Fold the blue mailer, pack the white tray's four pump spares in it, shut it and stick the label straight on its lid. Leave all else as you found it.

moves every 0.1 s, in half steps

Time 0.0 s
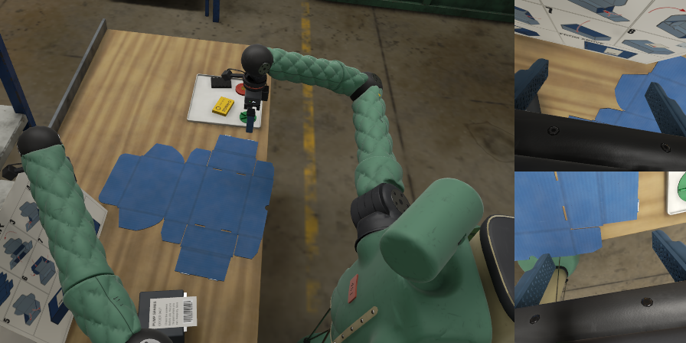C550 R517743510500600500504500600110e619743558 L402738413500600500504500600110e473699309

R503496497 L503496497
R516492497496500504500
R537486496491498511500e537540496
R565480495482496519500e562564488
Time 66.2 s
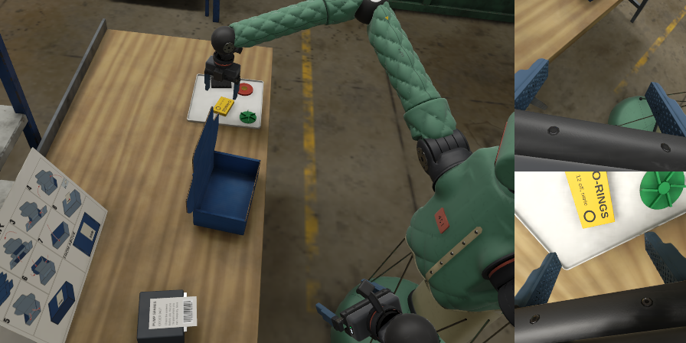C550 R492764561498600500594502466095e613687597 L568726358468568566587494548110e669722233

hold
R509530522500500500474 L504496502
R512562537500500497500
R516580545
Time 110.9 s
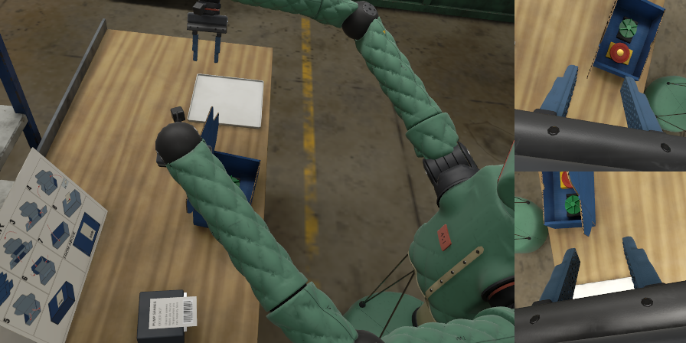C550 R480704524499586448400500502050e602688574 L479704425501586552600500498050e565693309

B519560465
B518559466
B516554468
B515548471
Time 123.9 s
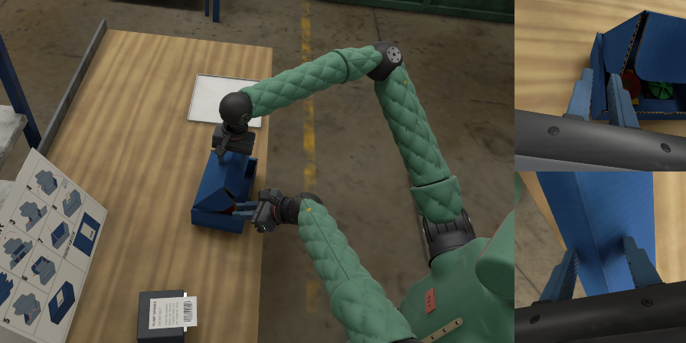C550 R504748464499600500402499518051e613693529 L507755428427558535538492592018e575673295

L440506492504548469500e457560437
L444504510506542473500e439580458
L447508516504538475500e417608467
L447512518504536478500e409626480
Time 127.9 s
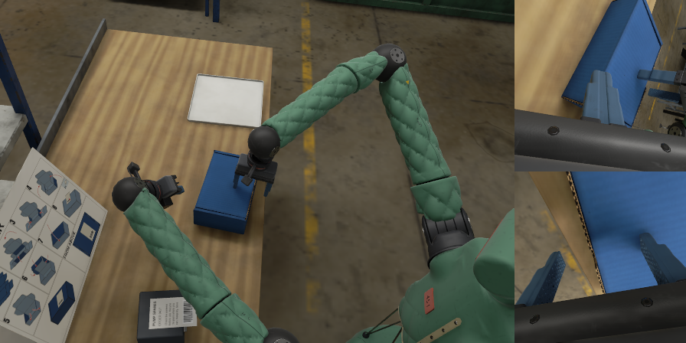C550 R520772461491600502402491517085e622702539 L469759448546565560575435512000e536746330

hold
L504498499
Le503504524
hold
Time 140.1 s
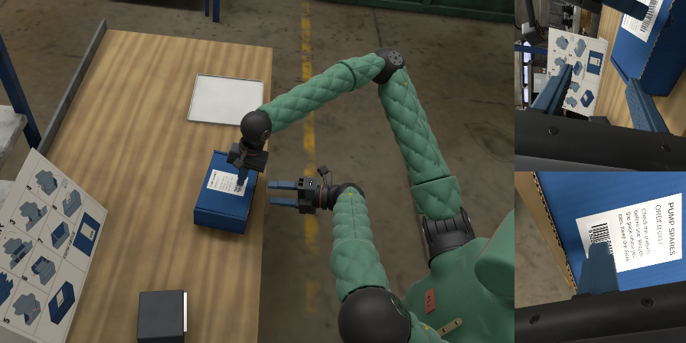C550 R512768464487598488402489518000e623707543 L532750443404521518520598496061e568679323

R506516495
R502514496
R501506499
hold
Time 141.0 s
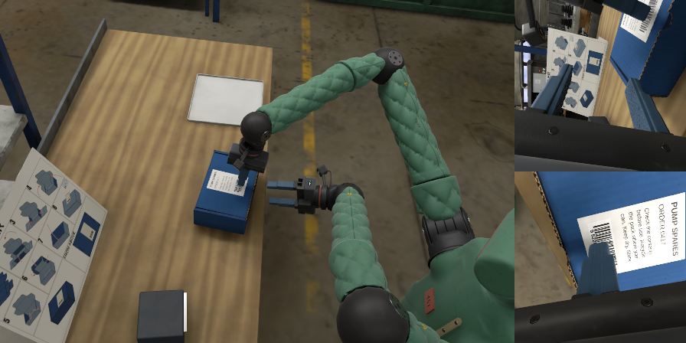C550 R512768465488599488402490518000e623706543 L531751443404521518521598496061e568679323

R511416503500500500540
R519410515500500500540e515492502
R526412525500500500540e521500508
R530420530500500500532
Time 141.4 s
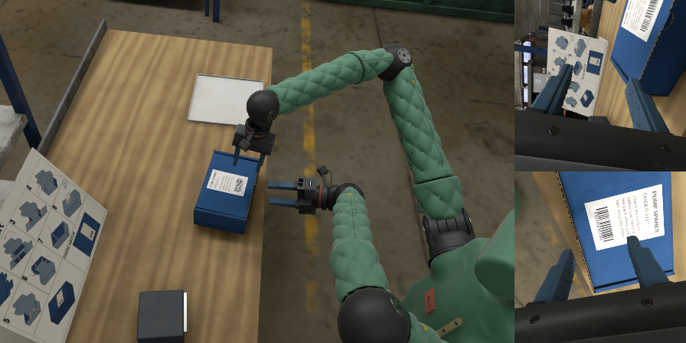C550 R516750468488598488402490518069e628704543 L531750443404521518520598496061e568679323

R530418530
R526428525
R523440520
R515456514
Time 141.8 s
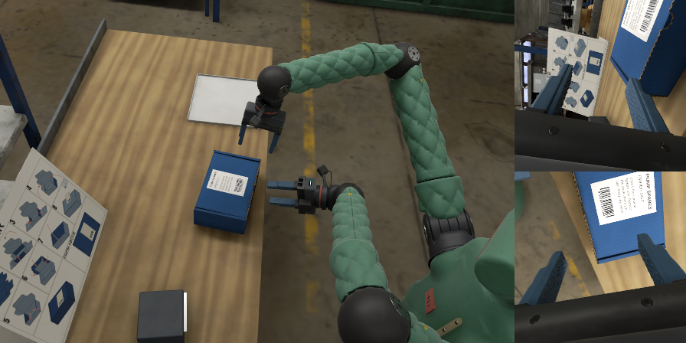C550 R521735474487598487402490518080e634702545 L531750443404521518520598496061e568679323

R511470509
hold
R504494499
hold
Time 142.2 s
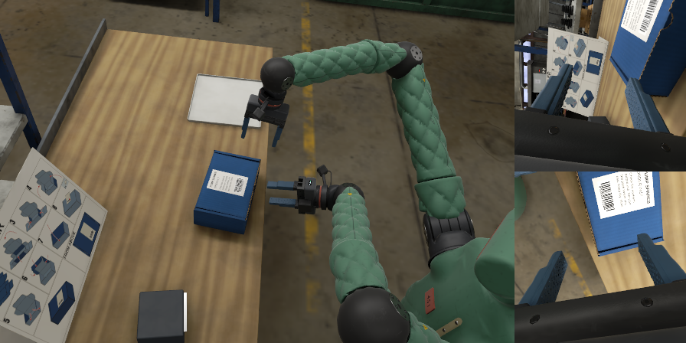C550 R522732475488598488402490518080e636702545 L531750443404521518521598496061e568679323

hold
hold
hold
hold
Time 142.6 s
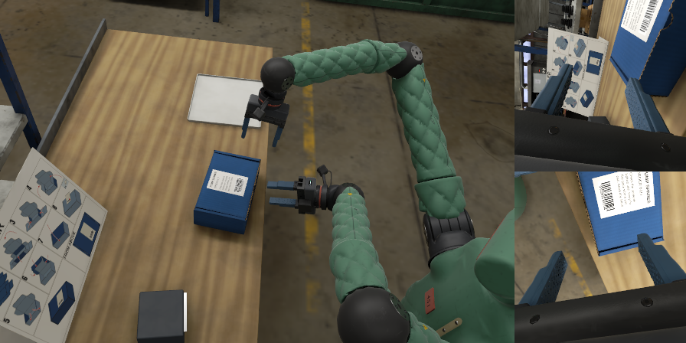C550 R522732475488598488402490518080e636702545 L531750443404521518521598496061e568679323

hold
hold
hold
hold
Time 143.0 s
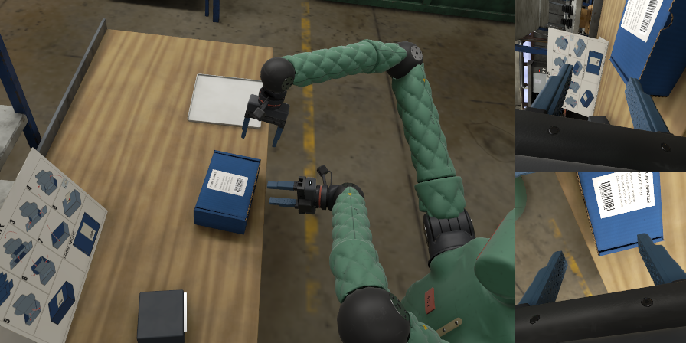C550 R522732475488598488402490518080e636702545 L531750443404521518521598496061e568679323

done
